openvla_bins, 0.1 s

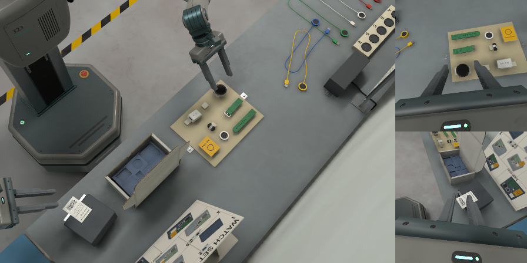R -427 197 1212, 65 4 76, 32 89 -32, 30. L 86 -187 1494, 36 68 63, -68 66 -32, 71. Base. Camera 1395, 8 -37 -93

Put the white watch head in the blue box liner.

128 128 128 128 128 128 59 128 129 129 128 127 128 141 128 128 128
